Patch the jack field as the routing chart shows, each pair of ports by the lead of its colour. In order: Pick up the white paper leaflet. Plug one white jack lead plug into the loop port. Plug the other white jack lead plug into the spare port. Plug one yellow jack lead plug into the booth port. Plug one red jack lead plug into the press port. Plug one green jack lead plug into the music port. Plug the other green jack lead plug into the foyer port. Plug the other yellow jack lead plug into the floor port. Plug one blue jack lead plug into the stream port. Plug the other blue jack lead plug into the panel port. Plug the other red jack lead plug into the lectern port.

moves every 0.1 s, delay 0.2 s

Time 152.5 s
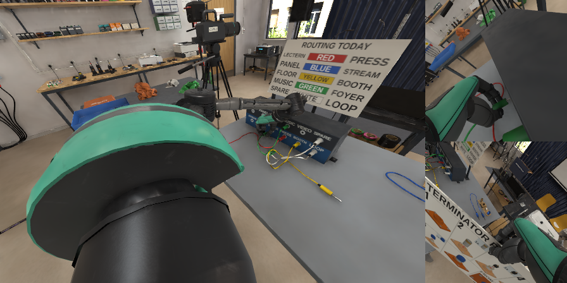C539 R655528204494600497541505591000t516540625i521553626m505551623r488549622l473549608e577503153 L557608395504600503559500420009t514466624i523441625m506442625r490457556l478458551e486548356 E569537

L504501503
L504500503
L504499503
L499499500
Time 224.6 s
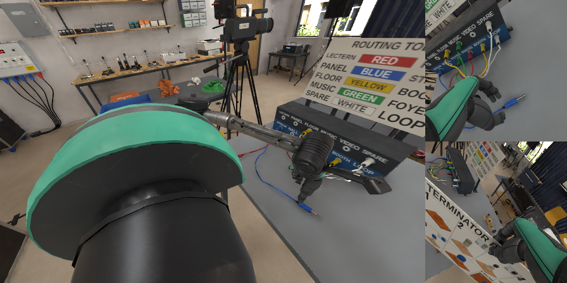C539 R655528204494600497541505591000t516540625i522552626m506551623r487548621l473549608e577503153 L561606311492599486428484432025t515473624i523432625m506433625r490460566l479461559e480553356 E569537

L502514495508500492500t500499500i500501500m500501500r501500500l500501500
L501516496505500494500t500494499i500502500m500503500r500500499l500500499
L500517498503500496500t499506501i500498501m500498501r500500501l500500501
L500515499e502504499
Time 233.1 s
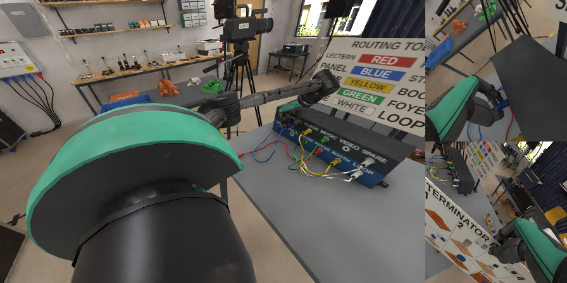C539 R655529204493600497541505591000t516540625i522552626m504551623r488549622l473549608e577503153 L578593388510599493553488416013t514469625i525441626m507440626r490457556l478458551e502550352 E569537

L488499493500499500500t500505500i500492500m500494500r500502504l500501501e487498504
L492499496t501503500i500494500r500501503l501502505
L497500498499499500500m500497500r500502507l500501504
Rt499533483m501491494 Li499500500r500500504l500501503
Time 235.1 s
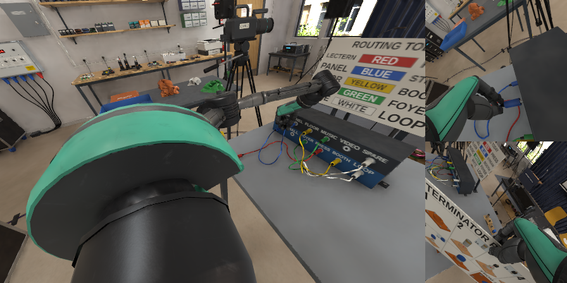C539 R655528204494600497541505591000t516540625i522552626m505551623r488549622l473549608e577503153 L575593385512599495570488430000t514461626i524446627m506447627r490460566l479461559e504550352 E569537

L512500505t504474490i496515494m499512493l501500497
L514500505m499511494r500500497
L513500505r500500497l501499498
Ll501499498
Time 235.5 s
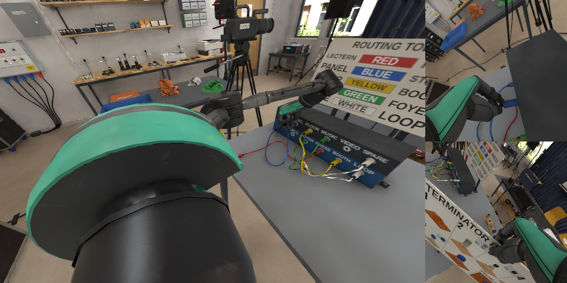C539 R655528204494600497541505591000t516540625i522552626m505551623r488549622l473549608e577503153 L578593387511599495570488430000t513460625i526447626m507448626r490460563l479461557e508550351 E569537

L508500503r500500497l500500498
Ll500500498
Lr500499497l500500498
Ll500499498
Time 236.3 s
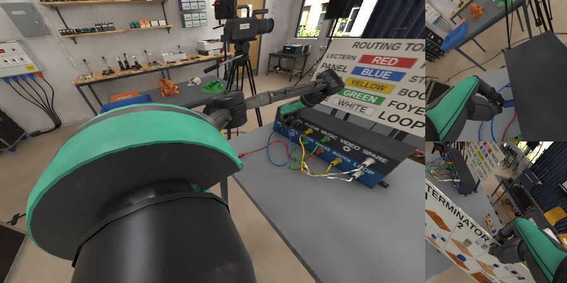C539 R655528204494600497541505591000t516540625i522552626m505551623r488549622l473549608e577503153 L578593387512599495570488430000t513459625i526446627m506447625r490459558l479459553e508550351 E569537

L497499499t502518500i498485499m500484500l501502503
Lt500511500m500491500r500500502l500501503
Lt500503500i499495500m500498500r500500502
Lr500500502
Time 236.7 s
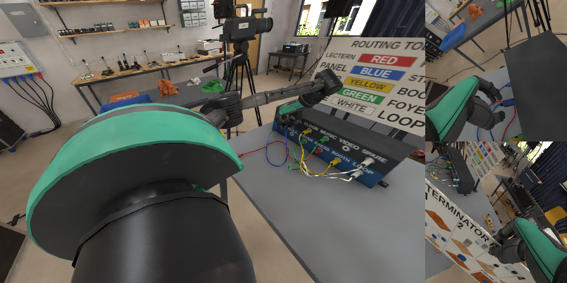C539 R655528204494600497541505591000t516540625i522552626m505551623r488549622l473549608e577503153 L576593386512599495570488430031t515476624i524431626m506430625r490460562l479462558e505550351 E569537

Li500501500r500500502l500499501
hold
Lr500500502
L497496500499501498500
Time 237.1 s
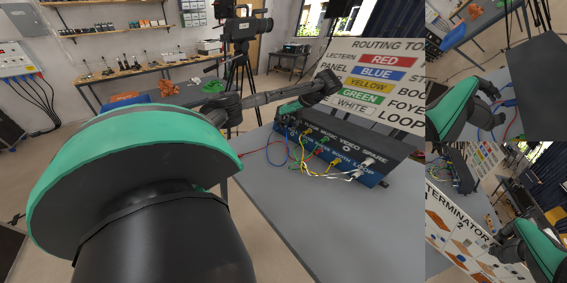C539 R655528204494600497541505591000t516540625i522552626m505551623r488549622l473549608e577503153 L576593386512599495570488429031t515476625i523431626m506430625r490460565l479461559e505550351 E569537

L492486500495503494500
L485479501491508492500
L476481504488519491500
L472489505488530492500
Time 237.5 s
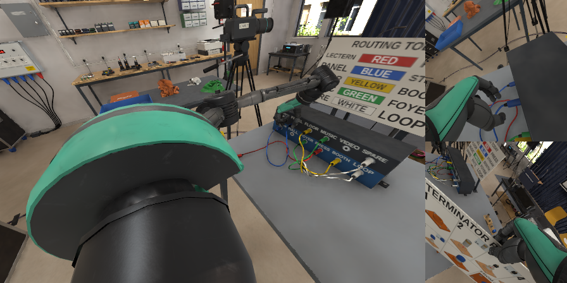C539 R655528204493600497541505591000t516540625i522552626m505551623r488549622l473549608e577503153 L574588386518598488565479427030t515476625i523431626m506430625r491460566l479461559e499549354 E569537

L470496506489538494500
L472500505491543497500
L475502504495545499500
L478503502499545500500
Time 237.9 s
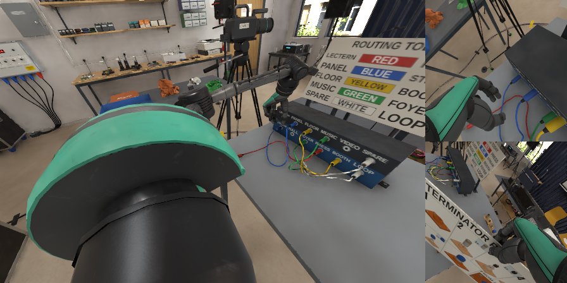C539 R655528204494600497541505591000t516540625i522552626m505551623r488549622l473549608e577503153 L563586387514593466522464409030t515476625i523431626m506430625r491460566l479461559e480545357 E569537

Rt500533483r501495498 L479504501501545500500
L480504500501545500500
L480504498501546499500
L481505496501546499500
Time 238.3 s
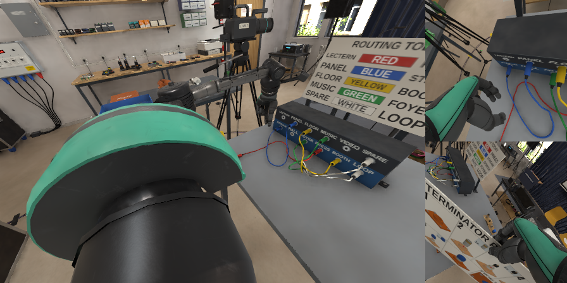C539 R655528204494600497541505591000t516540625i522552626m505551623r488548622l473549608e577503153 L553588388490593465464464414030t515476625i523431626m506430625r491460566l479461559e467541357 E569537

L481505495501545499500
L482506493501545499500
L482506491500545499500
L483506489500546499500
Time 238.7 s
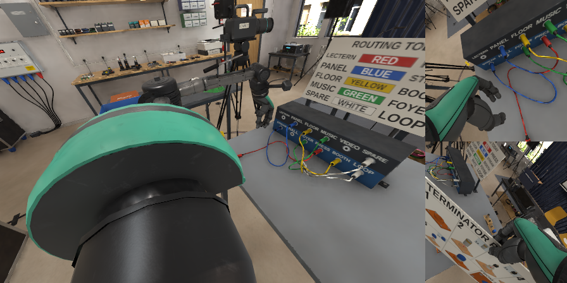C539 R655528204494600497541505591000t516540625i522552626m505551623r488548622l473549608e577503153 L545590386473594479419466451030t515476625i523431626m506430625r491460566l479461559e459537355 E569537

L483506488500546498500
L482507487500545498500
L482508486499545499500
L481508484499545498500e494500499
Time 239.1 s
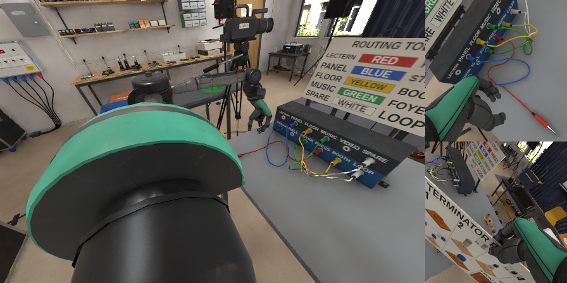C539 R655528204494600497541505591000t516540625i522552626m505551623r488548622l473549608e577503153 L538593382468595500406468509030t515476625i523431626m506430625r491460566l479461559e455533353 E569537

L481508483497545496500
L481508483495543494500
L480509484492538492500
L481509486489533491500
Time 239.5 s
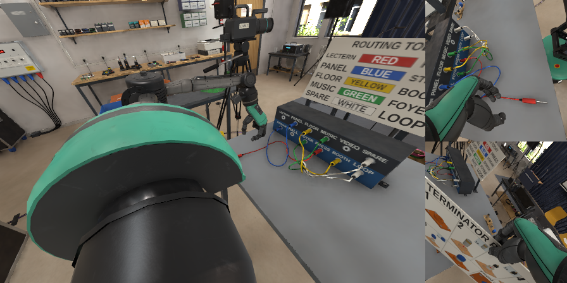C539 R655528204494600497541505591000t516540625i522552626m505551623r488548622l473549608e577503153 L531596376478596515427473563030t515476625i523431626m506430625r491460566l479461559e452533352 E569537

L483510488488527492500
L485512490488521494500
L489513493489513495500
L493512495491507497500
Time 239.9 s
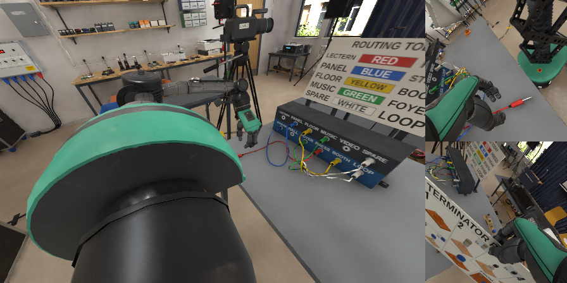C539 R655528204494600497541505591000t516540625i522552626m505551623r488548622l473549608e577503153 L525601371493600507456491589030t515476625i523431626m506430625r491460566l479461559e450532352 E569537

L497508498
L498502500499501499500
L499499500
L499499499500500500500
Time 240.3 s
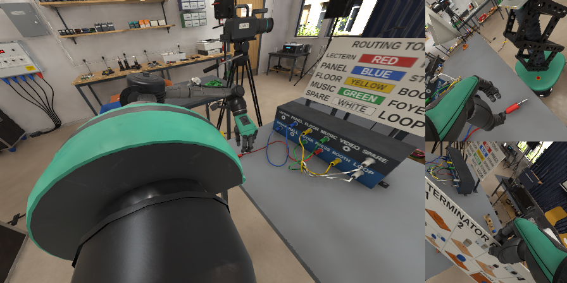C539 R655528204494600497541505591000t516540625i522552626m505551623r488548622l473549608e577503153 L523604369497600499462500592030t515476625i523431626m506430625r491460566l479461559e451533352 E569537

L500500500t500498500i500502500m500501500
L498508500t500497500
L496518500500498500500t501491498i500505499m500504499r500499498l500500499
L495525499t500499500i500501500m500500501r499500500l501500500
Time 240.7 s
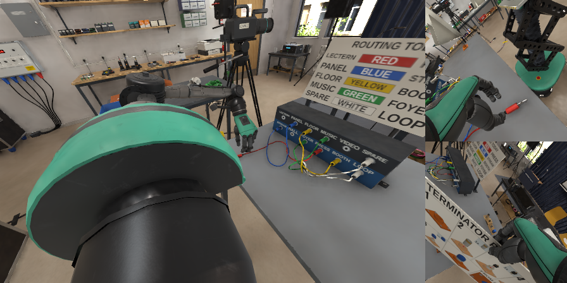C539 R655528204494600497541505591000t516540625i522552626m505551623r488548622l473549608e577503153 L523605370497600499462500592028t515474625i523432626m506431625r491460566l479461559e452533352 E569537

L496526500m500501500
L498521500r500500501l500500501
L499515500m500501500
L500508500
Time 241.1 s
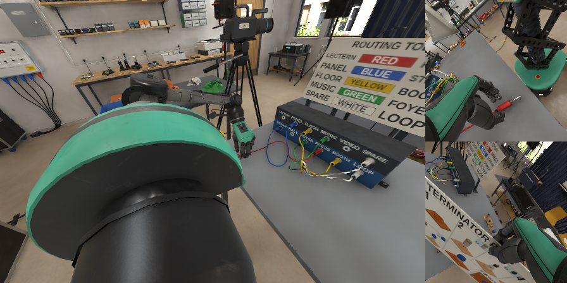C539 R655528204494600497541505591000t516540625i522552626m505551623r488548622l473549608e577503153 L522615369497600499460500592025t515473624i523434625m506433625r490460566l479461559e453535353 E569537

hold
hold
hold
L499501500t500497500i500502500m500501501
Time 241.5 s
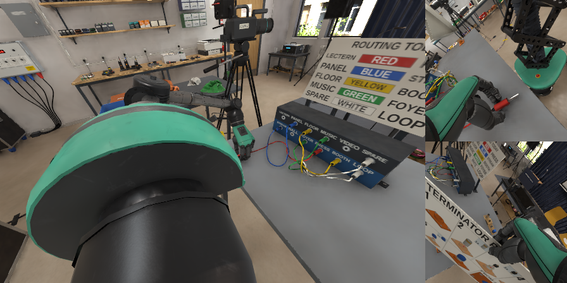C539 R655528204494600497541505591000t516540625i522552626m505551623r488548622l473549608e577503153 L522616370497600499460500592025t515473625i523434626m506433625r490460566l479461560e454535353 E569537

Lt500494500i500505500m500504500
L498500500i500505500m500505500
Lt500495500i500506500m500505500
Lt500495500i500506500m500505500
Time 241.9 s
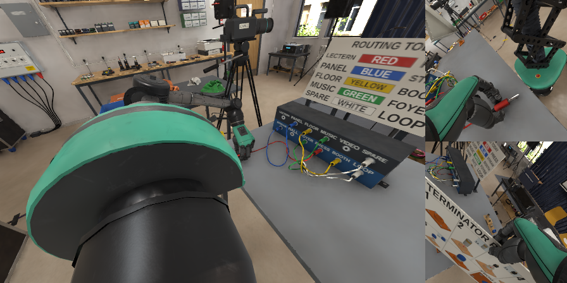C539 R655528204494600497541505591000t516540625i522552626m505551623r488548622l473549608e577503153 L522616369497600499460500592017t515469625i523438626m506437625r490460566l479461560e453535353 E569537

Lt500495500i500506500m500505500
Lt500499500i500501500m500502500
Lt501491497i499504498m500503498r500500499l500500499
L499501500t502483494i499508497m500505497r500500497l501500497
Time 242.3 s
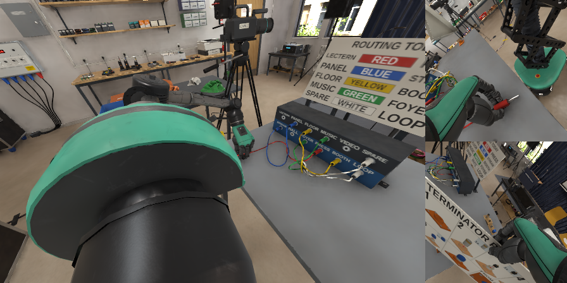C539 R655528204494600497541505591000t516540625i522552626m505551623r488548622l473549608e577503153 L522616369497600499460500592012t515468625i524442626m506441626r490460566l479461560e453535353 E569537

Lt502477492i498511496m499508496
Rt501533483m500492495 Lt502479492r500500497l501500497
Lm499509496r500500497l501500497
Li498511496r500500497
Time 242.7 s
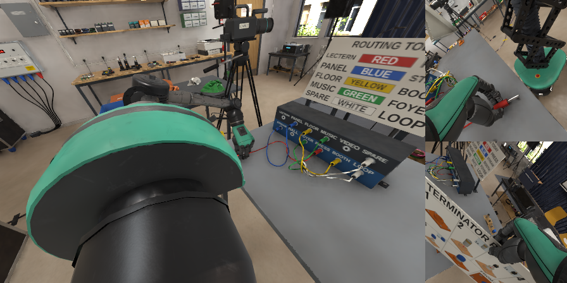C539 R655528204494600497541505591000t516540625i522552626m505551623r488548622l473549608e577503153 L521616369497600499460500592010t515466624i524442626m506440625r490460563l479461557e453535353 E569537

L501494499500499500500r500500497l500500498
L502483499500498500500r500500497l500500498
L509473495500492500500
L520470489500482500500r499499498l500499498
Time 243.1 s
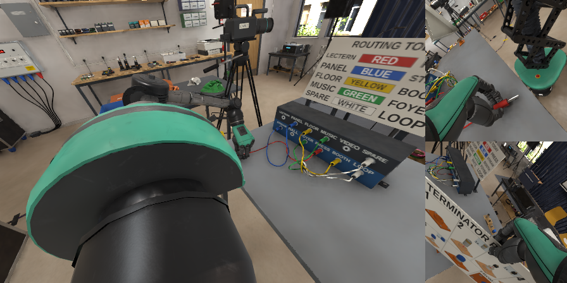C539 R655528204494600497541505591000t516540625i522552626m505551623r488548622l473549608e577503153 L522614369497600499459500591009t515465624i524442626m506440625r491460559l479461554e452534352 E569537

L529473484500473500500
L533478482500467500500
L532482483500463499500t503480493r500499499l500499499
L529485484500462499500
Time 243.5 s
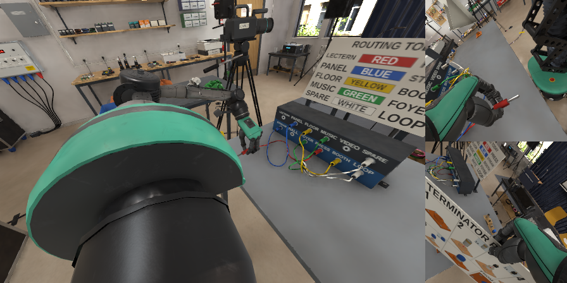C539 R655528204494600497541505591000t516540625i522552626m505551623r488548622l473549608e577503153 L532603363497600498432499573009t515465624i524442626m506440625r490459557l479460552e448530350 E569537

L527488485500462499500
L526489486500461500500i498512496r500499499l500499499e492488494
L524490488501462500500e496488496
L522490489501465499500e503491499
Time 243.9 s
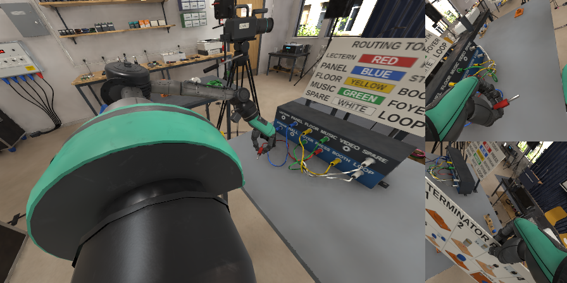C539 R655528204494600497541505591000t516540625i522552626m505551623r488548622l473549608e577503153 L543598357498600496404499528009t515466624i524442626m506440625r490458557l478459551e444525348 E569537

L522491490501467499500
L522490492500466499500
L522490496500465499500
L521488503501464499500
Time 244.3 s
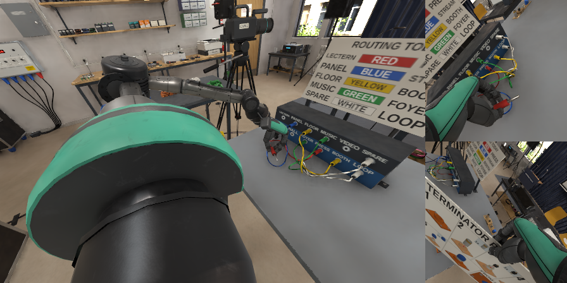C539 R655528204494600497541505591000t516540625i522552626m505551623r488548622l473549608e577503153 L552594353500600496402499481009t515466624i524442626m506440625r490458556l478458551e446523348 E569537

L520488510501463499500
L514489518501461499500
L508492524500461500500
L501494528500461500500
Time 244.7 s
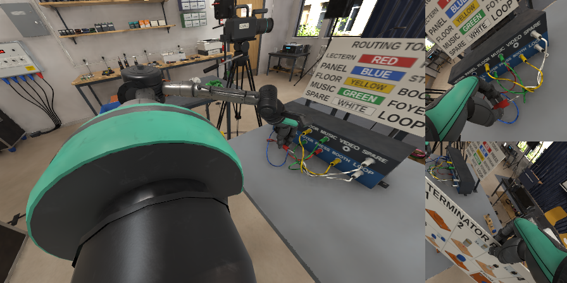C539 R655528204494600497541505591000t516540625i522552626m505551623r488548622l473549608e577503153 L560589356504600497424501435009t515466624i524442626m506440625r490458556l478458551e454532353 E569537

L497496529500462500500
L495497530501462501500
L493498531500462501500
L492498532500462501500
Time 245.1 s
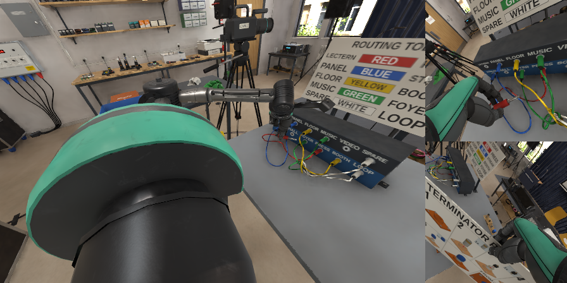C539 R655528204494600497541505591000t516540625i522552626m505551623r488548622l473549608e577503153 L560587368506600499468501405009t515466624i524442626m506440625r490458556l478458551e463541356 E569537

L492499534500463501500
L492501535500465501500
L492502536500469501500
L494505535500474501500e522510499
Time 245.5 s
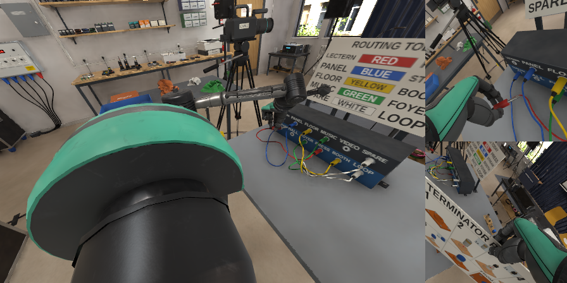C539 R655528204494600497541505591000t516540625i522552626m505551623r488548622l473549608e577503153 L558587382506600501518500402009t515466624i524442626m506440625r490458556l478458551e474549356 E569537

L496509531500480501500e519506499
L499514521500488501500
Ri497476488r501495497 L502516511
L502512504501499500500
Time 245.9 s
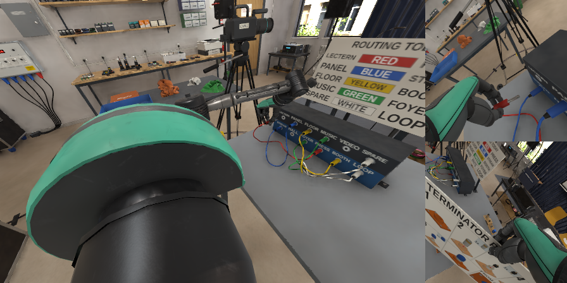C539 R655528204494600497541505591000t516540625i522552626m505551623r488548622l473549608e577503153 L556590394505600502545499411009t515466624i524442626m506440625r490458556l478458551e481552356 E569537

hold
hold
Ri497475487m499492496r500497498
hold
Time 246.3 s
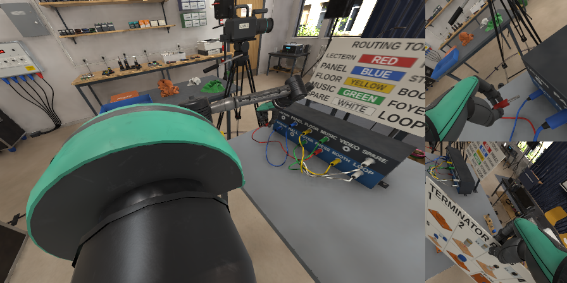C539 R655528204494600497541505591000t516540625i521553626m505551623r488548621l473549608e577503153 L557593395505600503546500411009t515466624i524442626m506440625r490458556l478458551e482553356 E569537

L502500502
Rm501494497r501495498 L508499505500498500500t504480493i497512495r500499500
L514499508500496500500
L519500511500495500500
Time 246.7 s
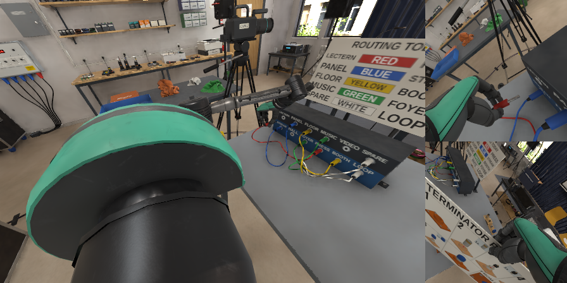C539 R655528204494600497541505591000t516540625i522553626m503551623r488548621l473549608e577503153 L558593396505600503547500412009t515466624i524442626m506441625r490458556l478458551e484554355 E569537

L520500511500495499500
L518499510
L512499507
L505499503501499500500
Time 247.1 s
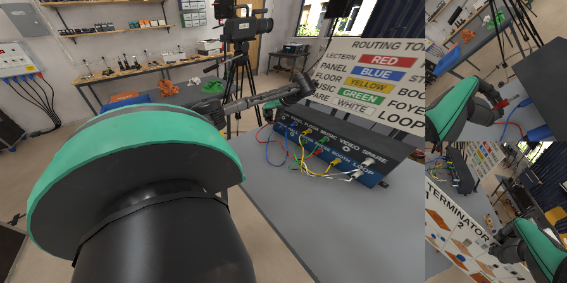C539 R655529204494600497541505591000t516540625i522553626m503551623r488548622l473549608e577503153 L566593400505600502553499415009t515466624i523442626m506441625r490457556l478458550e495556353 E569537

hold
hold
L500500500
hold
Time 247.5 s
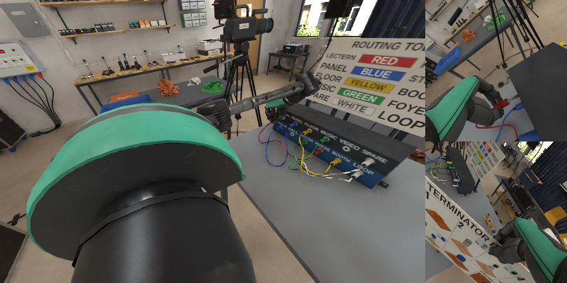C539 R655528204494600497541505591000t516540625i522553626m503551623r488548622l473549608e577503153 L567593401505600503553500415009t515466624i523442626m506441625r490457556l478458550e497556353 E569537

L501500501
Rm501493496 L502500502
L504500503
L504500503
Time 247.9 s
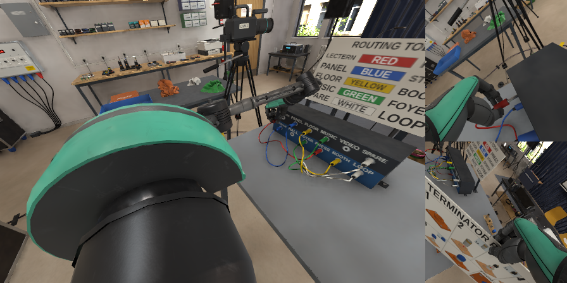C539 R655528204494600497541505591000t516540625i522553626m503551623r488548622l473549608e577503153 L568593401505600503553500415009t515466624i523442626m506441625r490457556l478458550e498556353 E569537

L499499500
hold
hold
L500501500t502480493
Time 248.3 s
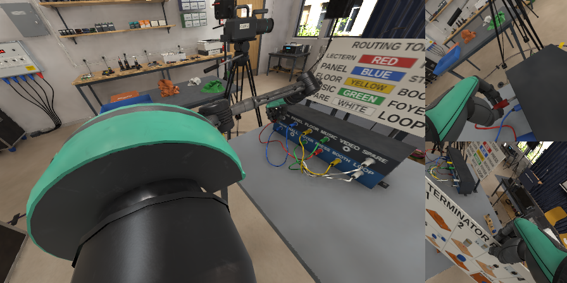C539 R655528204494600497541505591000t516540625i522553626m503551623r488548622l473549608e577503153 L568593402505600503553500415009t515466624i523442626m506441625r490457556l478458550e498556353 E569537

hold
hold
L498499499
L496499499499501500500
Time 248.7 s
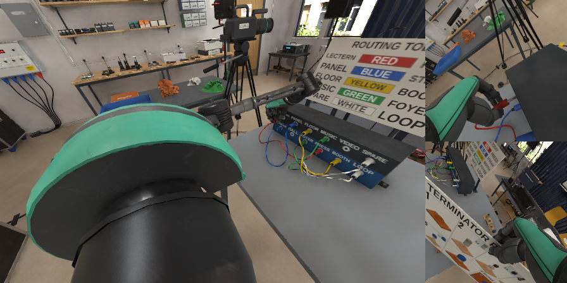C539 R655528204494600497541505591000t516540625i522553626m503551623r488548622l473549608e577503153 L568593402505600503553500415009t515466624i523442626m506441625r490457556l478458550e498556352 E569537

L496498499
L498497500
L499497500
hold
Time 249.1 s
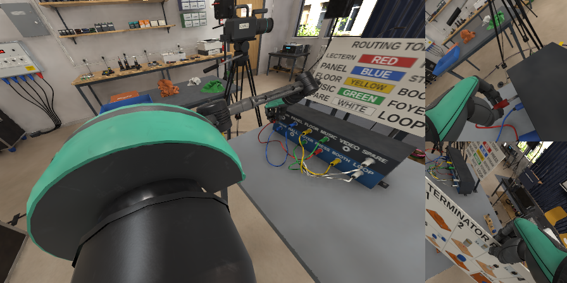C539 R655528204494600497541505591000t516540625i522553626m503551623r488548622l473549608e577503153 L567593401505600502553499415009t515466624i523442626m506441625r490457556l478458550e497556353 E569537

hold
hold
L500499500
L502499501
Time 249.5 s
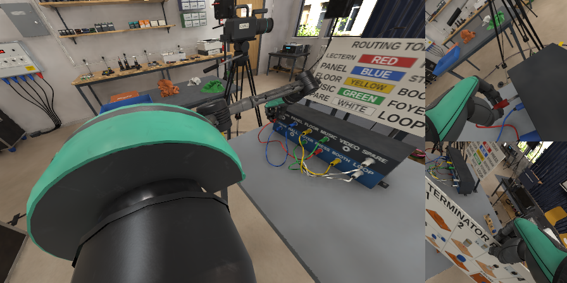C539 R655528204494600497541505591000t516540625i522553626m503551623r488548622l473549608e577503153 L567593401505600502553499415009t515466624i523442626m506441625r490457556l478458550e497556353 E569537

L504499502
L504500502
L504500502
L504500503
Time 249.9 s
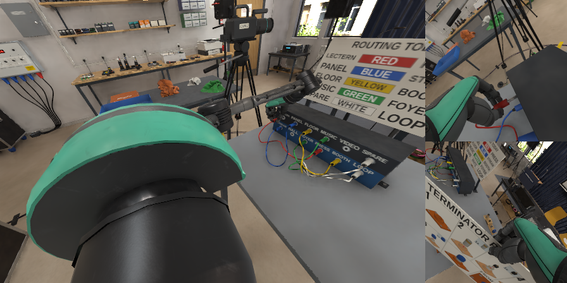C539 R655528204494600497541505591000t516540625i522553626m503551623r488548622l473549608e577503153 L568592402505600502553499415009t515466624i523442626m506441625r490457556l478458550e498556352 E569537

L503499502
Rt500533483m501492495r500496498
hold
hold
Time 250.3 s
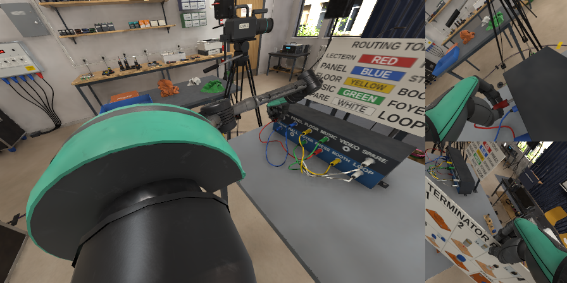C539 R655528204494600497541505591000t516540625i522553626m503551623r488548622l473549608e577503153 L570592402505600502553499415009t514466624i523442626m506441625r490457556l478458550e500556352 E569537

L502500501501499500500
L504500502
Rt500533483r501495498 L506500503500499500500
L506499503500499500500
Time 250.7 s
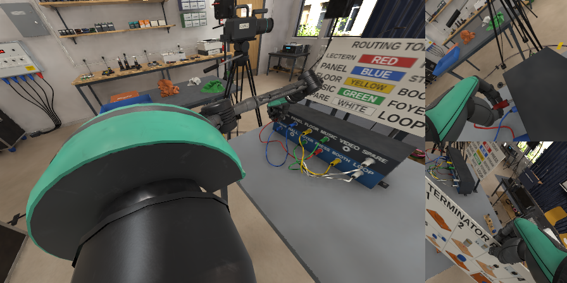C539 R655528204494600497541505591000t516540625i522553626m503551623r487548622l473549608e577503153 L571593403505600503553500415009t514466624i523442626m506441625r490457556l478458550e501556352 E569537

L507499503500499499500
L507499503500499499500
L506499503
Lt507480493
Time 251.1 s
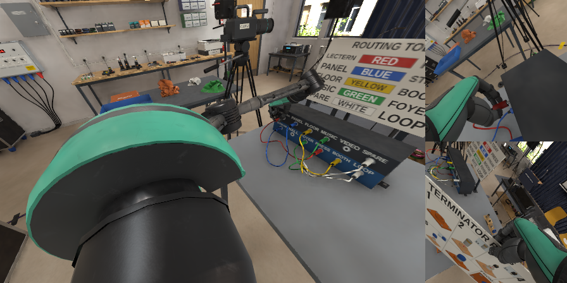C539 R655528204494600497541505591000t516540625i522553626m503550623r487548622l473549608e577503153 L572593404505600502555499416009t512466624i523443625m506441625r490457556l478458550e505555351 E569537

hold
hold
L500499499t505484495i499509497m500507497
L498499498t502495499i500503499m500502499
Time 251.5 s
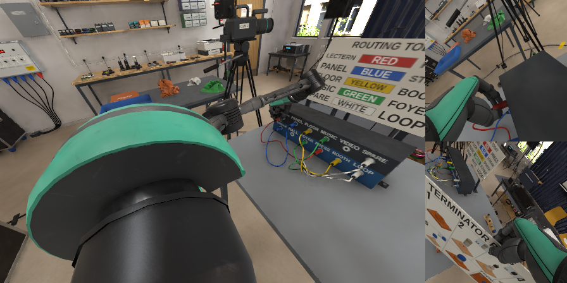C539 R655528204494600497541505591000t516540625i522553626m503550623r487548622l473549608e577503153 L573593404504600502555499416009t512466624i523443625m506441625r490457556l478458550e505555350 E569537

L494500496t499500500i500499500m500499500
Rt499533483i497475487 L490500494t499501500m500499500
L485500492t499502500i499499500m500498500
L484501492t499502500i499498500m500497500
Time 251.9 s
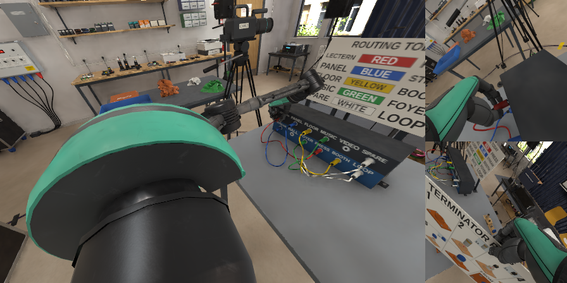C539 R655529204493600497541505591000t516540625i521553626m503550623r487548622l473549608e577503153 L570593402505600502555499416012t513467625i523441626m506440625r490457556l478458550e501556351 E569537

L487501494t500505500i500494500m500495500r500501501l500501501
L492501496t501504500m500497500r500503503l501503503
L497500498500500501500t502502500r500502506l500501504
Lt502500500i501499500l501502504
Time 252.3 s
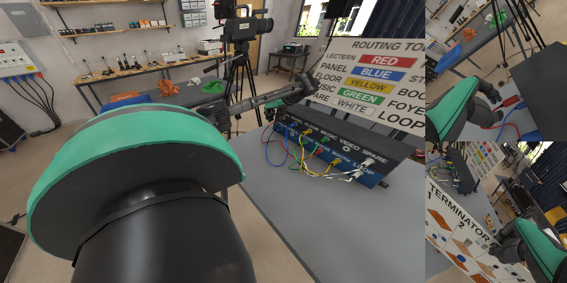C539 R655528204494600497541505591000t515540625i521553626m503550623r487548622l473549608e577503153 L566593400505600503555499416021t512472625i523436626m506435625r490459557l478459552e496557353 E569537

Lr500500503l501501505
Lr500500502
Lt501500500r500500502l500500503
L499500500500497500500t501493500i500506500m500505500r500500504l500500502
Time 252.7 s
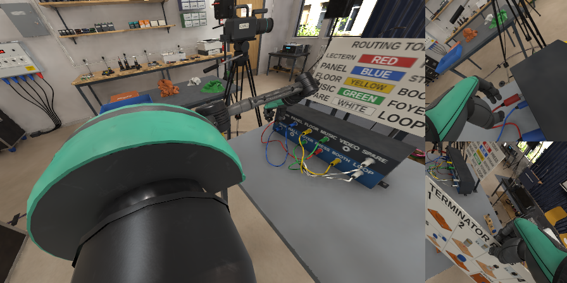C539 R655529204494600497541505591000t515540625i521553626m503550623r487548622l473549608e577503153 L566593400504600503555500416022t514472625i524435626m506435625r490460563l479461557e496557353 E569537

L499501499500492500500
L499501499500487500500i500507499m500505500
L500500500500486500500t500494499i500507499m500505500
Rt498533483i498474487 L500499500500489500500t500495500i500506500m500505500
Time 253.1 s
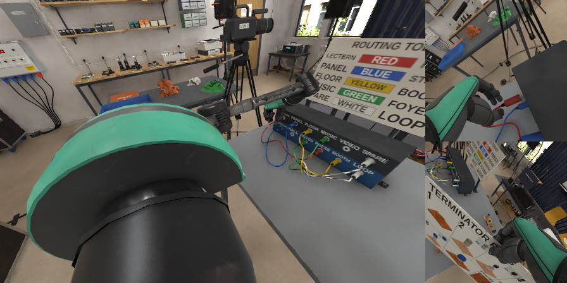C539 R655528204494600497541505591000t515540625i521553626m503550623r487548622l473549608e577503153 L565594400504600503563500422010t515465625i524441626m506440625r490460566l479461559e498557352 E569537

L501499500500494500500t500495500m500505500
L501499501t500495500i500505500m500505500
L502500502t500493500i500501500m500506500
L505500502t500492499m500507499
